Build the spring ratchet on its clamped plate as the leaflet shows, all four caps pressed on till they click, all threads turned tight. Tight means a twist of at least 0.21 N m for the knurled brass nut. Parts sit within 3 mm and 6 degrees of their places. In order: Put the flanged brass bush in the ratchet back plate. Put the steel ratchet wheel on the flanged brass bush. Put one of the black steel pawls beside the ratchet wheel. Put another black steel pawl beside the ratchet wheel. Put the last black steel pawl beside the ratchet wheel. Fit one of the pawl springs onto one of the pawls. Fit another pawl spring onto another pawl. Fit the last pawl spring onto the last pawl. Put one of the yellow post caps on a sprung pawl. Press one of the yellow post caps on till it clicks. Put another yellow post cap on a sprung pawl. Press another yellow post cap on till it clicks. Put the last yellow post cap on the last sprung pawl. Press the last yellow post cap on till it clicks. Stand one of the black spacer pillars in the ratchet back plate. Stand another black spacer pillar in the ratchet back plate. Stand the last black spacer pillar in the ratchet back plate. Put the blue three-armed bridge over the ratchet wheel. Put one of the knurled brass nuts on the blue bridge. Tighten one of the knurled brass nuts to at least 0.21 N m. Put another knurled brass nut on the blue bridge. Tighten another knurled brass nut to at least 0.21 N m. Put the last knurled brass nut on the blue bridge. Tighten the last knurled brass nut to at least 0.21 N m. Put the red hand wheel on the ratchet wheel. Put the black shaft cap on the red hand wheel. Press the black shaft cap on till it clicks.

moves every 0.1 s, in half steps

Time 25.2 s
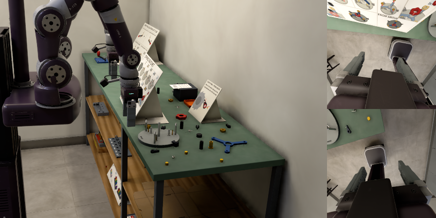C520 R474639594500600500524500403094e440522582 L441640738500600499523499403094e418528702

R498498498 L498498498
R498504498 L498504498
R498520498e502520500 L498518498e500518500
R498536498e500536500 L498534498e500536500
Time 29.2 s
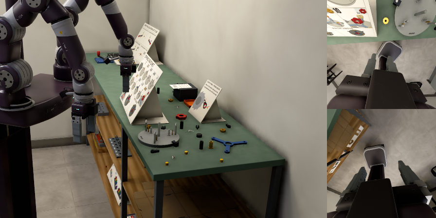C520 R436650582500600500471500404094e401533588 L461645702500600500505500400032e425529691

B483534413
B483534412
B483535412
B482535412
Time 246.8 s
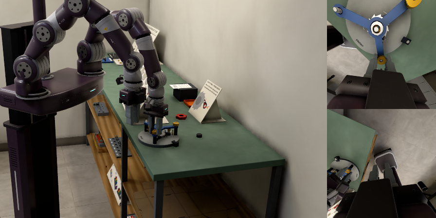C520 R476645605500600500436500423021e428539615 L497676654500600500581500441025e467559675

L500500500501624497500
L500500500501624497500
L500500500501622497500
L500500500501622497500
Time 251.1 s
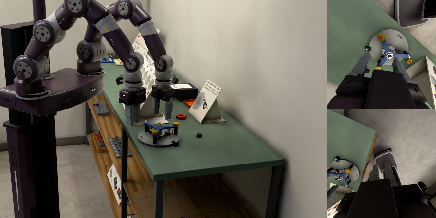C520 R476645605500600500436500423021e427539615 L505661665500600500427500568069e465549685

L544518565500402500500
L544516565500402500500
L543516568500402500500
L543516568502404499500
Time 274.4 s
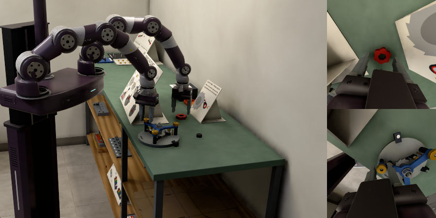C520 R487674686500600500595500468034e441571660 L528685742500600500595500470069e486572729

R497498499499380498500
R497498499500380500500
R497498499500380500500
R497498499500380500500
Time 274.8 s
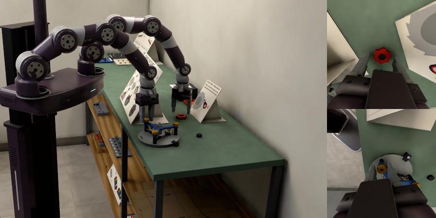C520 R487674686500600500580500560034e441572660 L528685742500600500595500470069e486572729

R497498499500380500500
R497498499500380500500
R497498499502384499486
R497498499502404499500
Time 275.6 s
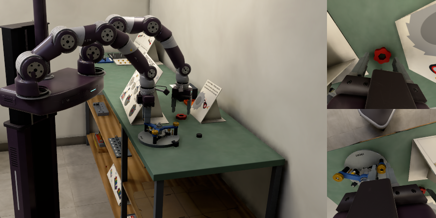C520 R487674686500600499474501597025e441572661 L528685742500600500595500470069e486572729

hold
hold
hold
R498496501502526499500
R498496501502554499500
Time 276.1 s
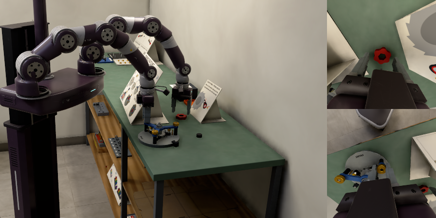C520 R487674686500600500485500599025e441572660 L528685742500600500595500470069e486572729

R498496501502586499500
R498496501502606499500
R500496500500618500500
R500496500500620500500
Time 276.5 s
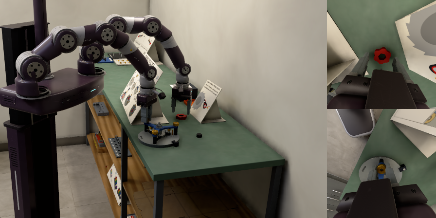C520 R487674686500600500557500582025e441572660 L528685742500600500595500470069e486572729

R500496500500620500500
R500496500500620500500
R497496499500620500500
R497496499500618500500
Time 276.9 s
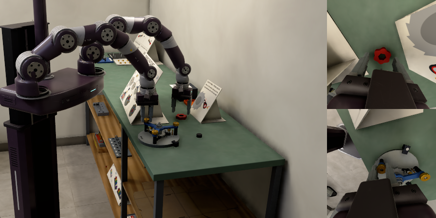C520 R487675686500600500598500521025e441572660 L528685742500600500595500470069e486572729

R497496499500620500500
R497496499500620500500
R497496499500620500500
R497496499500620500500
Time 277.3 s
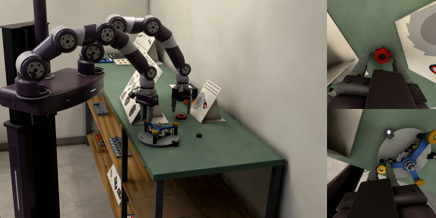C520 R487675686500600500573500432025e441572660 L528685742500600500595500470069e486572729

R497496499500620500500
R497496499500620500500
R497496499500618500500
R497496499500620500500
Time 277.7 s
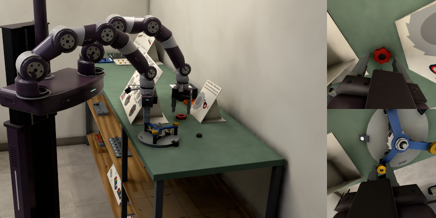C520 R487675686500600500497500400025e441572660 L528685742500600500595500470069e486572729

R497496499500620500500
R497496499500620500500
R498496501502620499500
R498496501502616499500
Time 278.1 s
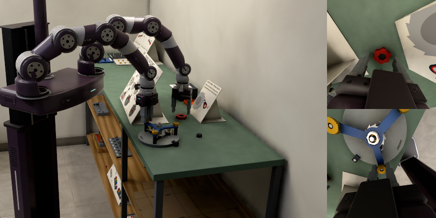C520 R487675686500600500429500430025e441572660 L528685742500600500595500470069e486572729

R498496501502598499500
R498496501502568499510
R498496501502514499509
R496498500500464500500
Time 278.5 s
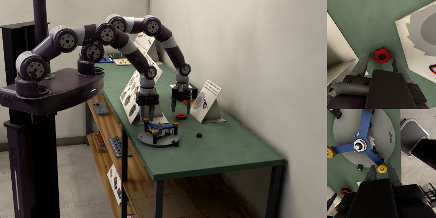C520 R487674687501600500406501465034e441572660 L528685742500600500595500470069e486572729

R496500497500420500500
R496500497500394500500
R496498497500382500500
R497498499500380500500
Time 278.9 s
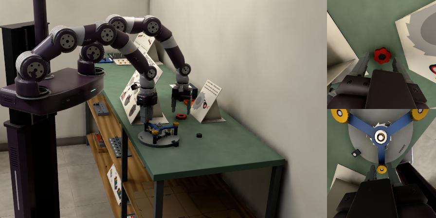C520 R487674686500600500455500411034e441572660 L528685742500600500595500470069e486572729

R497498499500380500500
R497498499500380500500
R497498499500380500500
R497498499500380500500
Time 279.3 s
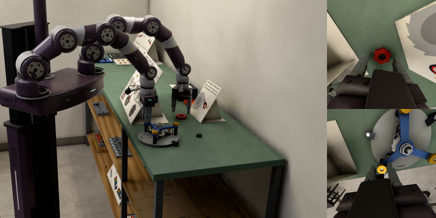C520 R487674686500600500538500408034e441572660 L528685742500600500595500470069e486572729

R497498499499380498500
R497498499501380497500
R497498499500380500500
R497498499500380500500
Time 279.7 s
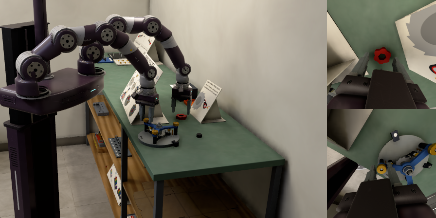C520 R487674686500600500595500469034e441572660 L528685742500600500595500470069e486572729

R497498499500380500500
R497498499499380498500
R497498499499380498500
R497498499500380500500
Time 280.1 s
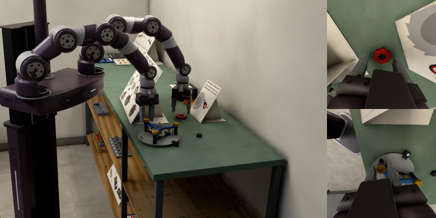C520 R487674686500600500586500551034e441572660 L528685742500600500595500470069e486572729

R497498499500380500500
R497498499502382499500
R496498497502380499500
R496498497500384500485
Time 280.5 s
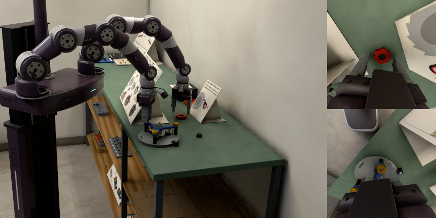C520 R487674686500600500528500596034e441572660 L528685742500600500595500470069e486572729

R497498499499404498500
R498498501499428498500
R498498501500460500500
R497498499500484500500
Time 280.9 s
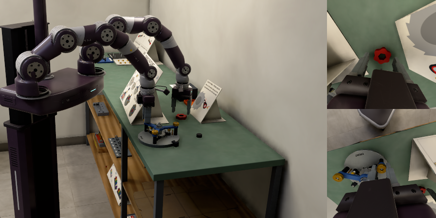C520 R487674686500600500475500597027e441572660 L528685742500600500595500470069e486572729

R497498499502498499490
hold
hold
hold
R497498499500526500500
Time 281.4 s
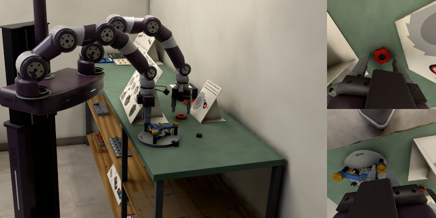C520 R487674686500600500474500596027e441572660 L528685742500600500595500470069e486572729

R497498499500554500500
R497498499500584500500
R497498499500606500500
R497498499500618500500
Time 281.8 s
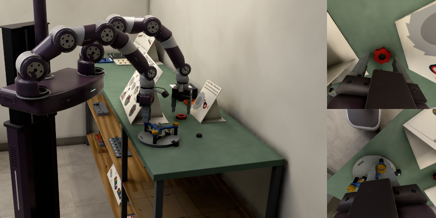C520 R487674686500600500528500596027e441572660 L528685742500600500595500470069e486572729

R496498500501620502500
R496498502501620502500
R498498501500620500500
R498498501500620500500
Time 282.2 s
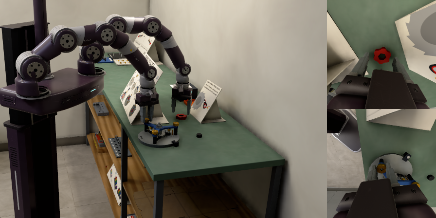C520 R487674686500600500591500542027e441572660 L528685742500600500595500470069e486572729

R498500501500620500500
R498500501500620500500
R498500501501620502500
R498500501501620502500
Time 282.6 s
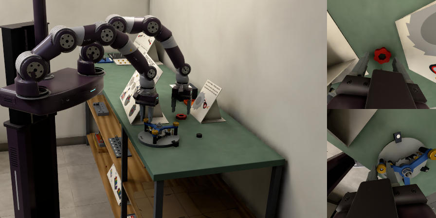C520 R487675686500600500591500458027e441572660 L528685742500600500595500470069e486572729

R498500501500620500500
R498498501500620500500
R498498501500620500500
R498498501500618500500
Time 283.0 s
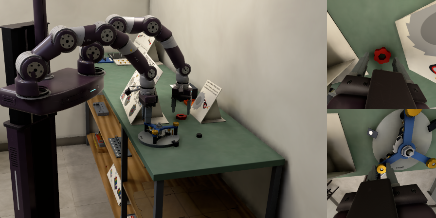C520 R487675686500600500538500407027e441572660 L528685742500600500595500470069e486573729

R498500501500620500500
R498500501500620500500
R498500501500620500500
R498500501500620500500
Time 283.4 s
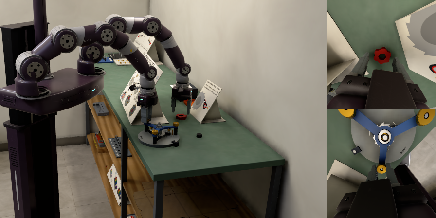C520 R487675686500600500446500416027e441572660 L528685742500600500595500470069e486572729

R497500499500616500500
R497498499500598500500
R497498499500568500510
R497498499500516500507
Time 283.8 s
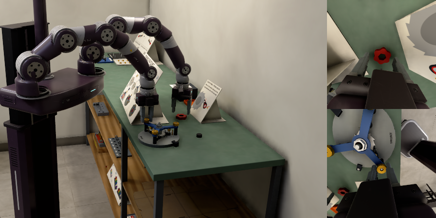C520 R487675686500600500406500466028e441572660 L528685742500600500595500470069e486572729

R497498499500464500500
R497498499500418500500
R497498499500392500500
R497498499500382500500
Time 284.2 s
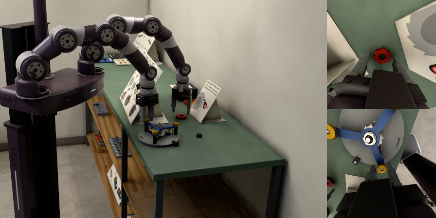C520 R487675686500600500429500429034e441572660 L528685742500600500595500470069e486572729

R497498499502382499500
R497498499502380499500
R497498499499380498500
R497498499499380498500
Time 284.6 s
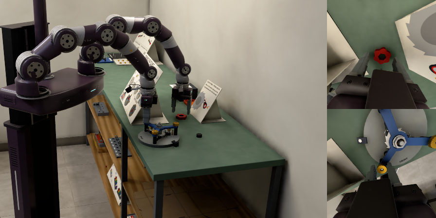C520 R487675686500600500507500400034e441572660 L528685742500600500595500470069e486572729

R497498499500380500500
R497500499500380500500
R497500499500380500500
R497498499500380500500
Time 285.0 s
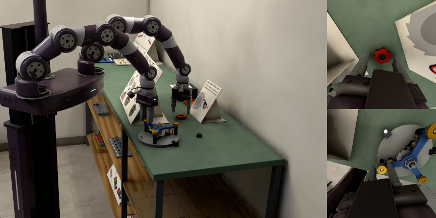C520 R487675687500600500580500440034e441572660 L528685742500600500595500470069e486572729

R497496499502382499500
R497498499502380499500
R496498497500380500500
R496498497499380498500
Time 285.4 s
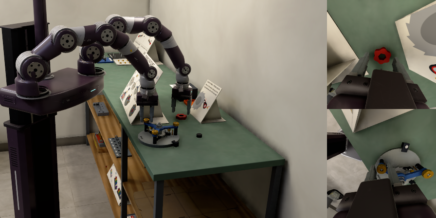C520 R487675686500600500599500511034e441572660 L528685742500600500595500470069e486572729

R497498499501380497500
R497498499502380499500
R497498499500380500500
R497498499500380500500
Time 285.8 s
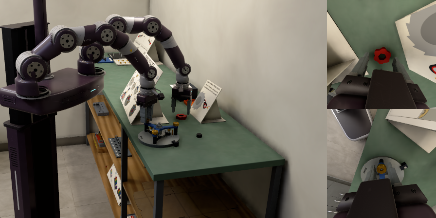C520 R487675686500600500548500588034e441572660 L528685742500600500595500470069e486572729

R497498499500384500486
R497498499502404499500
R497498499501428497500
R498498501501460497500
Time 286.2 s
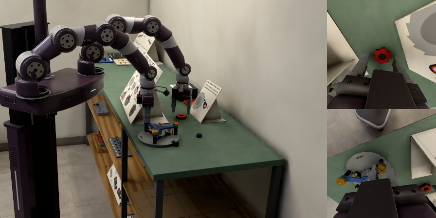C520 R487675686500600500480500598025e441572660 L528685742500600500595500470069e486572729

R498498501500484500500
hold
R498498501500502500490
hold
hold
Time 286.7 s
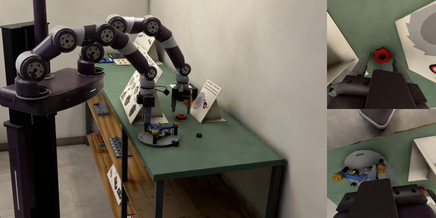C520 R487675686500600500473500596025e441572660 L528685742500600500595500470069e486572729

R498500501502526499500
R498500501502554499500
R498500501502584499500
R498500501502606499500
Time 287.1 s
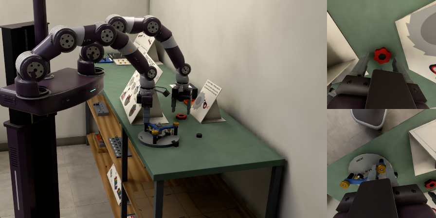C520 R487675686500600500506500600025e441572660 L528685742500600500595500470069e486572729

R498500501500618500500
R498500501500620500500
R498500501500620500500
R498500501500620500500
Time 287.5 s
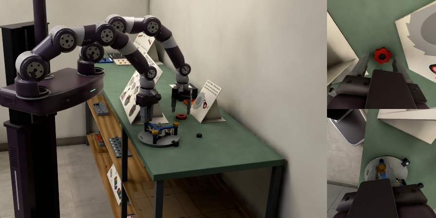C520 R487675686500600500578500563025e441572660 L528685742500600500595500470069e486572729

R497500499500620500500
R497500499500620500500
R497500499500620500500
R497500499500618500500
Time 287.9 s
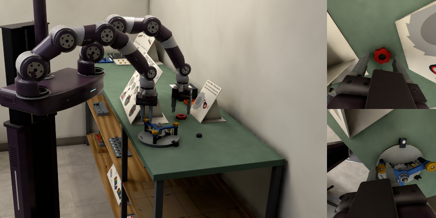C520 R487675686500600500598500483025e440572660 L528685742500600500595500470069e486572729

R497500499500618500500
R497500499501618502500
R497500499501618502500
R497500499501616502500
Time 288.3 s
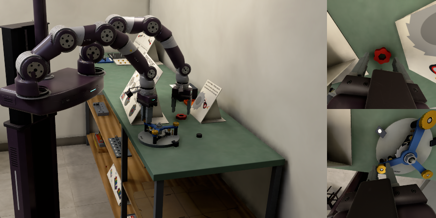C520 R487675686500600500552500415025e441572660 L528685742500600500595500470069e486572729

R498500501500616500500
R498500501500618500500
R498500501500618500500
R497500499500614500500
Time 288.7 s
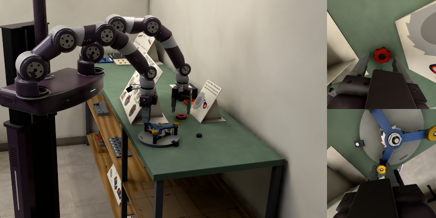C520 R487675686500600500472500404025e441572660 L528685742500600500595500470069e486572729

R497500499502598499500
R497500499502576499500
R498500501500544500490
R498498501500518500490
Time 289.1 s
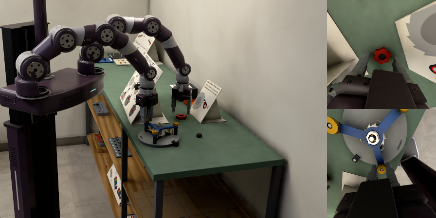C520 R487675686500600500428500431027e441572660 L528685742500600500595500470069e486572729

R498498501502504499490
hold
Re509496504
hold
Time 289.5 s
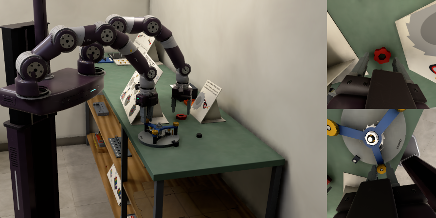C520 R487675686500600500426500432027e441572660 L528685742500600500595500470069e486572729

hold
hold
R498498501500526500500
R498498501500550500500
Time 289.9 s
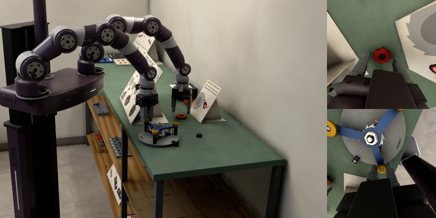C520 R487675686500600500423500437027e441572660 L528685742500600500595500470069e486572729

R497498499500560500500
R497498499500556500500
R497498499500538500500
hold
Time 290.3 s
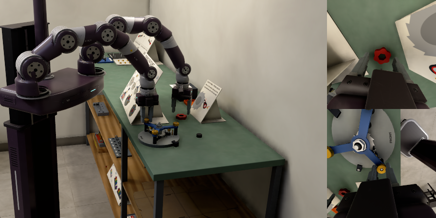C520 R487675686500600500405500469026e441572660 L528685742500600500595500470069e486572729

hold
hold
R497498499502476499510
R497498499502446499509
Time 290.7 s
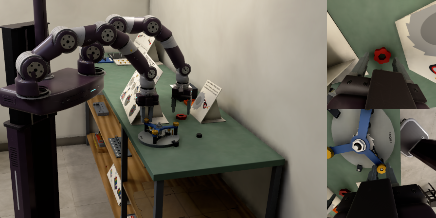C520 R487675687500600500406500465028e441572660 L528685742500600500595500470069e486572729

R497498499499414498500
R497498499499394498500
R497498499500382500500
R497498499500380500500
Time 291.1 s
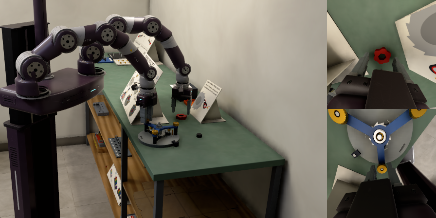C520 R487675687500600500452500412034e441572660 L528685742500600500595500470069e486572729

R497498499500380500500
R497498499500384500485
R497498499500402500500
R498498501502426499500
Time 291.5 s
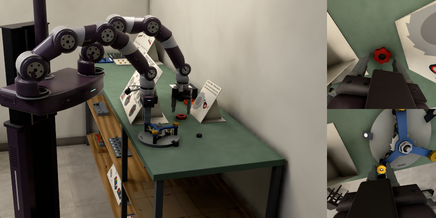C520 R487675686500600500529500404026e441572660 L528685742500600500595500470069e486572729

R498498501502460499500
R497498499500484500500
R496498500500496500490
hold
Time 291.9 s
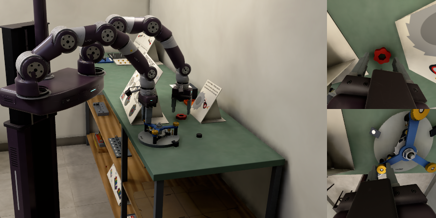C520 R487675686500600500546500411026e441572660 L528685742500600500595500470069e486572729

R496498500500504500500
R496498500500532500500
R496498500500556500500
R498498501500546500500
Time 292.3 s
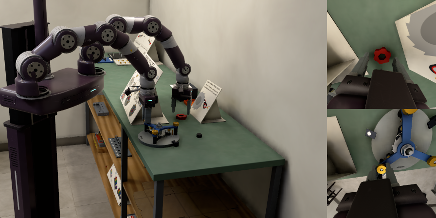C520 R487675686500600500528500404026e441572660 L528685742500600500595500470069e486572729

R498498501
hold
hold
L500514496
